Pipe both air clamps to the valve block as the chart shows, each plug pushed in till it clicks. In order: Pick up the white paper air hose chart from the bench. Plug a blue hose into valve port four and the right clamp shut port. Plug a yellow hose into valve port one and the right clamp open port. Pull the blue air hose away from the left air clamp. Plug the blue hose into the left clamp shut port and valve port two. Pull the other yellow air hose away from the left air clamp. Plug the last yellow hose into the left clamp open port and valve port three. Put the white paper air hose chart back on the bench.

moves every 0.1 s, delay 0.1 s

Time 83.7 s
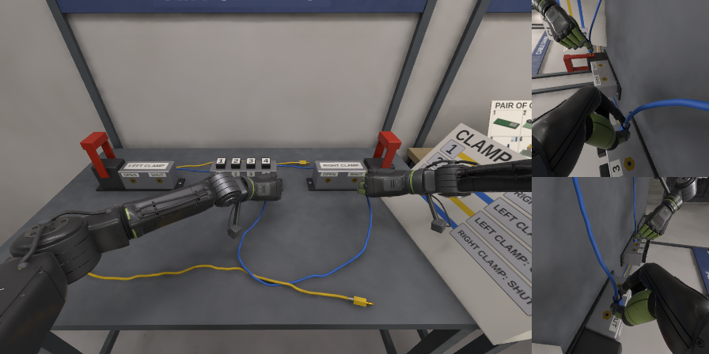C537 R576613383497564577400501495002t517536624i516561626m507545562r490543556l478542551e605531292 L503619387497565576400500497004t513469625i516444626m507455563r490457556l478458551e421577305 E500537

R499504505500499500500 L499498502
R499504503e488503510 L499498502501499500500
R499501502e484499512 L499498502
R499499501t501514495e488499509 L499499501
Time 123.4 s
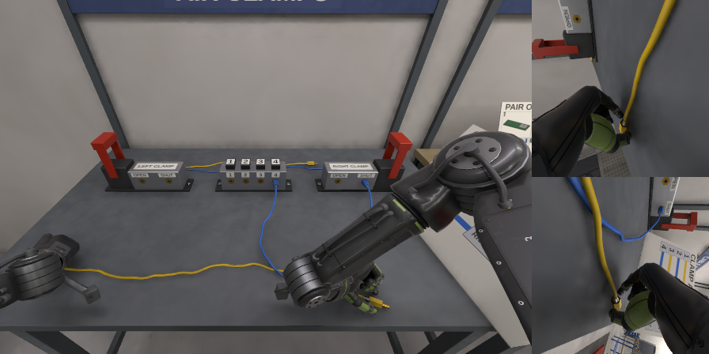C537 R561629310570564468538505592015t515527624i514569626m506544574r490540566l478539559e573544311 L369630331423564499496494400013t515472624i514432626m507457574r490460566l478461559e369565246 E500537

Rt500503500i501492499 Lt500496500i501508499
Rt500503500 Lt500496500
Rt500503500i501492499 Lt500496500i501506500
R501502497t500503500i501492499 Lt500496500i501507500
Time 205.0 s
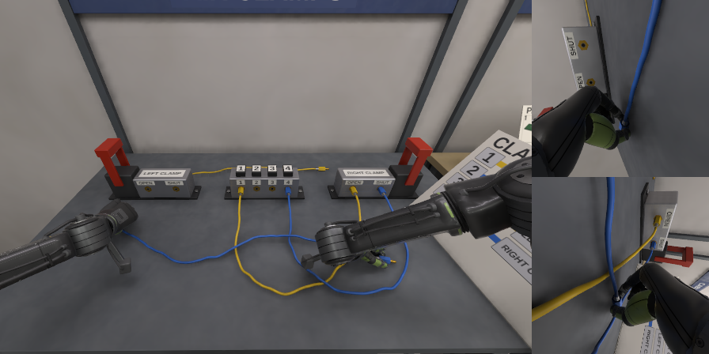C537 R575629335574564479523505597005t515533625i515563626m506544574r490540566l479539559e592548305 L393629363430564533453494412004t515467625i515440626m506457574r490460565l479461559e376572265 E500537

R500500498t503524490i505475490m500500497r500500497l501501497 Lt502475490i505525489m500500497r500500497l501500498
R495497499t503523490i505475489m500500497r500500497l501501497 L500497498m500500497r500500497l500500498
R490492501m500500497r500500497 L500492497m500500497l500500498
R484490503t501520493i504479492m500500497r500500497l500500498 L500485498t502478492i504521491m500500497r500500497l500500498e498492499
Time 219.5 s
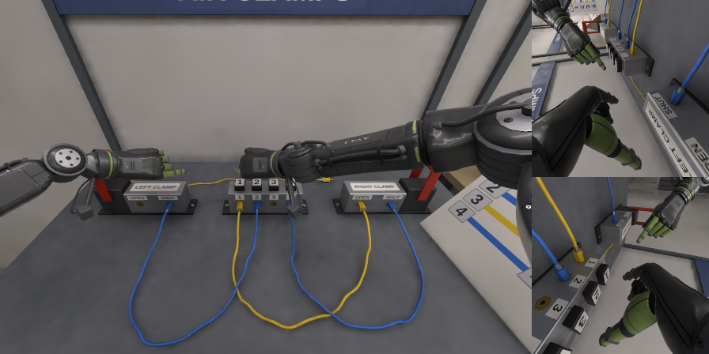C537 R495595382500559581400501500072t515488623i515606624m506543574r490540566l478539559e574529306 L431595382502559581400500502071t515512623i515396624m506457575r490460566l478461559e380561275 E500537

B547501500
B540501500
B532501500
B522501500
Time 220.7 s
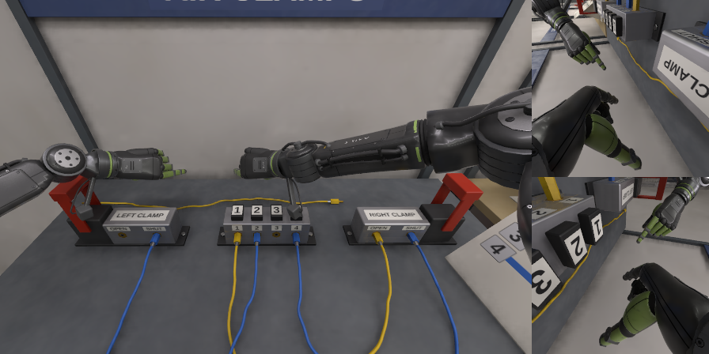C537 R495595382500559581400501500072t515488623i515606624m506543574r490540566l478539559e575529306 L431595382502559581400500502071t515512623i515396624m506457575r490460566l478461559e380561275 E500537

hold
L501498498
hold
hold
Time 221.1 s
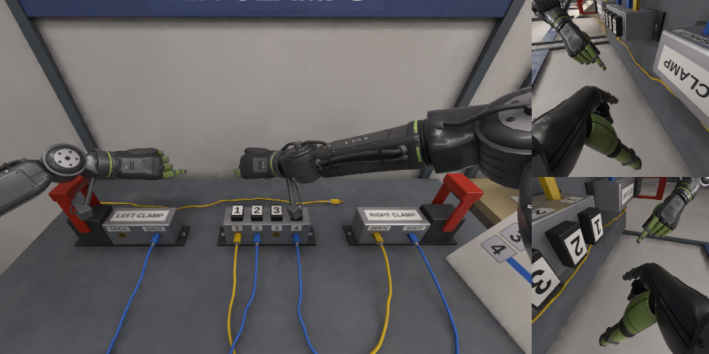C537 R495595382500559581400501500072t515488623i515606624m506543574r490540566l478539559e575529307 L431595381502559581400500502071t515512623i515396624m506457575r490460566l478461559e380561275 E500537

hold
hold
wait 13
R508499500497506504500t500515502i500485502 L500499500497494497500t500491501i500509501
R514500501494512507500t500517499i500483499 L499499500494488493500t500488501i500512501
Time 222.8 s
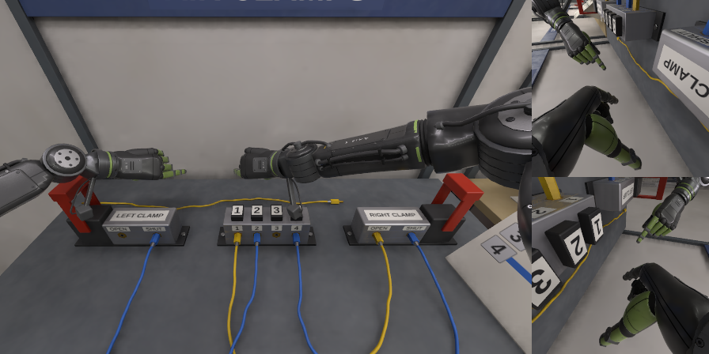C537 R495595382500559581400501500072t515488623i515606624m506543574r490540566l478539559e575529306 L431595381502559581400500502071t515512623i515396624m506457575r490460566l478461559e380561275 E500537

R517501501492514508500t500515497i500486496 L498498500493485492500t500487500i500511500
R517500501492515508500t500510491i500488484 L498499500493485492500t500490497i500506498
R518499502493515508500t501511484i501489484 L497499501492486492500t500489491i500508488
R517500502493515509500t501510486i501490489 L497500501492486492500t501488483i501511482
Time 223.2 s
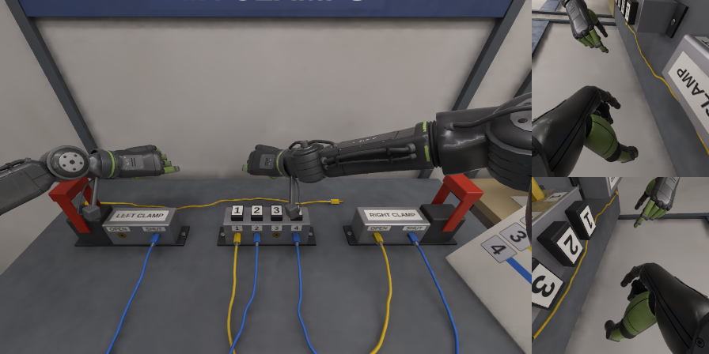C537 R503596383510569572403490523038t515509618i515581614m506543574r490540566l478539559e579530306 L429595382492568573403511479046t515495622i515411625m506457575r490460566l478461559e379558275 E500537

R517500502493515509500t501511492i501490497 L498499501493485492500t501491486i501510485
R518500501493514508500t501510498i501495500 L498499501493485492500t501489491i501510493e503489503
R518500501493514508500t501504499i501495500 L498499501493485492500t501489497i501510498
R517500502493515508500 L497499500492485492500t500497499i500503499m500500499r500500499
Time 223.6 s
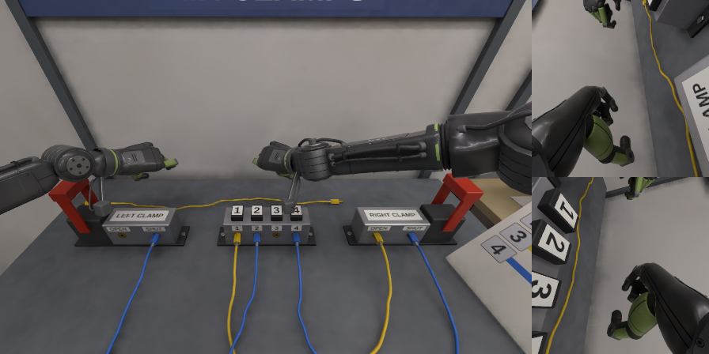C537 R509597383514576563411483542021t517521607i517571608m506543574r490540566l478539559e582531305 L427596382487576564410518460027t517483607i516425608m506457575r490460566l478461559e380555275 E500537

R517500502493514508500t500500499e502498498 L497500500492485491500t500492498i501507497m501500497r500500498l501500499
R518500502492514508500t500501500 L497500501493485491500t500501500i500502500m500499500r499500500l500500501
R519499502492515508500t500503500 L497500501493485492500t500500501r500500501e504493505
R518499502493515508500i501496499m500500499r500500499 L497498501492486492500t500499500i500502500m500500501r500500501l500500501
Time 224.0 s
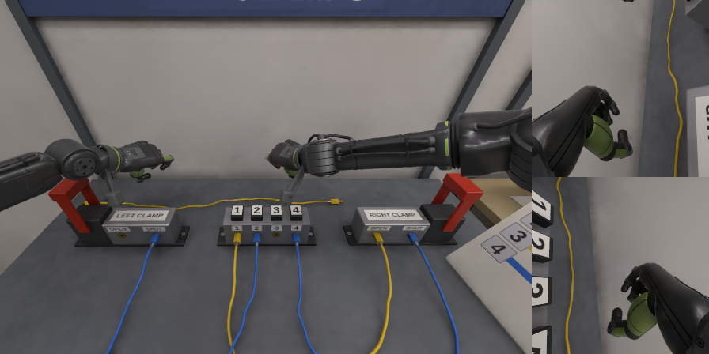C537 R516597384517585550424479562018t517523606i517568608m506543574r490540566l478539559e584530304 L425597383484584551424523439014t517474606i517433606m506457573r490460565l479461559e381552277 E500537

R518500502493515508500i500499500m499500500r499500500 L496499501492485492500t501489497i502511496m500500497r500500498l501500498
R518500502493514508500i499501500m500500501r499500500 L497499501493485492500t500497499i500503500m501500500r500500499l501500500
R518501502493514508500m500500501r500500501 L497500501493486492500t500502501i499496502m500500501r500500501
R518501502493514508500 L496500501492486492500r500500501l500500501
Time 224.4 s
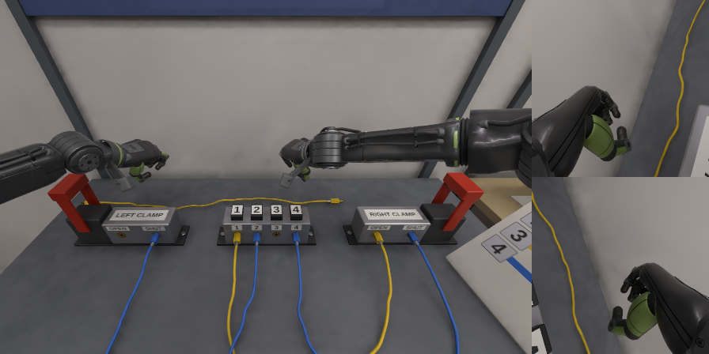C537 R524598385516592537443478579015t517526606i517567608m506543574r490540566l478539559e586530303 L423597383484591538442522421006t517469605i518439605m506456572r490460565l479461559e382550279 E500537

R518501502492515509500 L496500501492485492500
R519500502492515509500e503500499 L496499502493485492500
R519500502493514508500e503499499 L496500501493486493500
R519500501493514508500 L496501501493486493500
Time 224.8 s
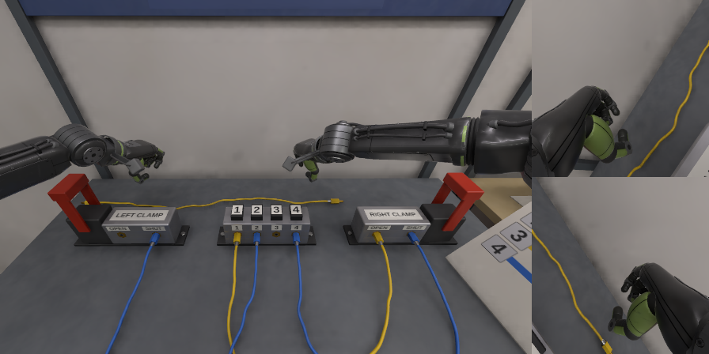C537 R531599386511597523464483592015t517526606i517568608m506543575r490540566l478539559e588531302 L421598383489597524464518409014t517474606i517432608m506457574r490460566l479461560e384549281 E500537

R519502501493515508500 L496503501492485492500
R518504502493514508500 L496505501492485492500
R514512502495511506500 L497512501494489494500
R510520500496507504500 L498518500496492496500
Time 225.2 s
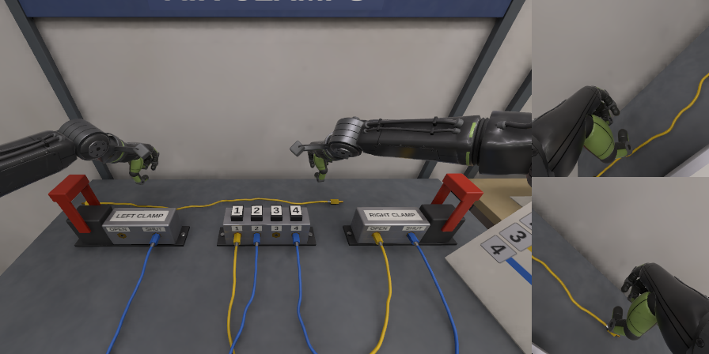C537 R538601386503599511486490599015t517526606i517568608m506543575r490540567l478539559e590533302 L419600384497599511486510401014t517474606i517432608m506457574r490460566l479461560e386549284 E500537

R506516499498504502500 L499513499
R502505499 L500503499500499499500
hold
hold
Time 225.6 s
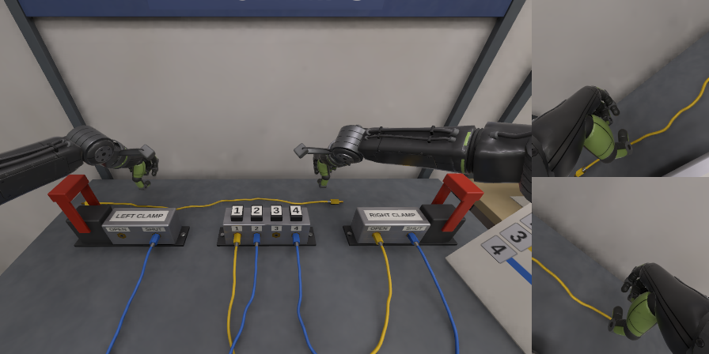C537 R540607386499600507494493600015t517526606i517568608m506543575r490540567l478539559e591536303 L418606384501600507494507400014t517474606i517432608m506457574r490460566l479461560e387551285 E500537

hold
hold
R499517501e493507505 L502517501
R498534502e490518509 L502534503
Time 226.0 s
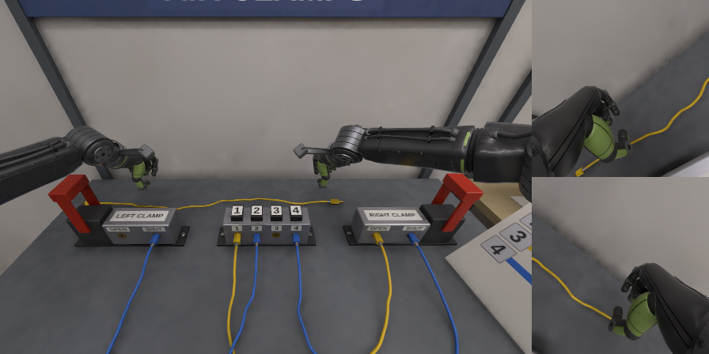C537 R540607387499600507494493600015t517526606i517568608m506543575r490540567l478539559e591536303 L419606384501600507494507400014t517474606i517432608m506457574r490460566l479461560e387551286 E500537

R498540503e494530509 L501542504
R498536502e496530507 L500537503
R500531500 L501532500
R500525499 L501525499
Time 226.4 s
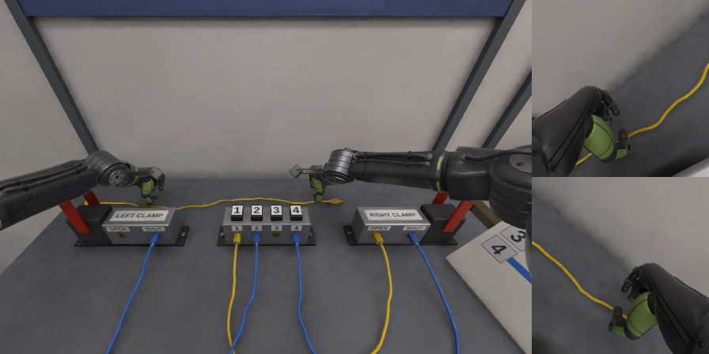C537 R539623388499600507494493600015t517526606i517568608m506543575r490540567l478539559e588545306 L419623385501600507494507400014t517474606i517432608m506457574r490460566l479461560e390557288 E500537

R501521499 L501522499
R500520499 L501520499
R500511499 L501511499
R500503499 L501503499
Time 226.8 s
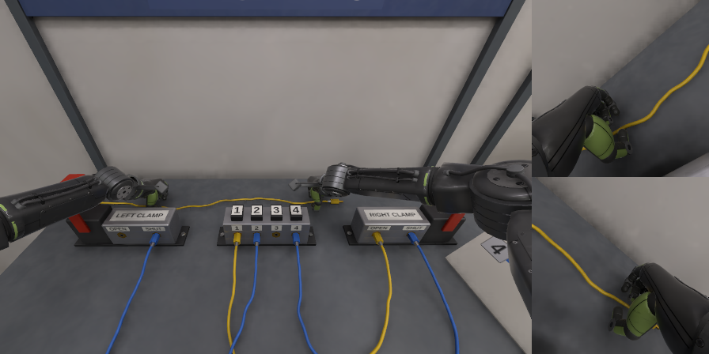C537 R539633388499600507494493600015t517526606i517568608m506543575r490540567l478539559e586553307 L419633386501600507494507400014t517474606i517432608m506457574r490460566l479461560e391563289 E500537

hold
R501499498
hold
R501501499 L501500499
